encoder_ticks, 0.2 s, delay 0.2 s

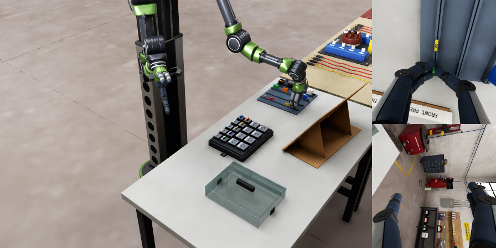R joints 31 -1 141 0 -100 -1, 504 -468 1259, 85 -49 -17, 15 -8 99, 126, tips 0 -75 146, 12 74 147, -12 74 147. L joints 10 19 65 -34 -82 -91, 564 356 858, 1 -10 -99, -10 99 -10, 0, tips 0 9 145, 12 -8 147, -12 -8 147. Torso joints 763. Base. Camera 1425 -1189 1966, -61 54 -58, 68 73 -4
2398,2036,3653,2053,914,2042,126,0,-75,146,12,74,147,-12,74,147,2165,2264,2787,1658,1112,1018,0,0,9,145,12,-8,147,-12,-8,147,763,0,0,2048

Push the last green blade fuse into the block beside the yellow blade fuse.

2398,2036,3653,2053,913,2042,126,0,-75,146,12,74,147,-12,74,147,2134,2202,3007,1678,1057,815,1,0,-3,139,12,3,142,-12,3,142,763,0,0,2048
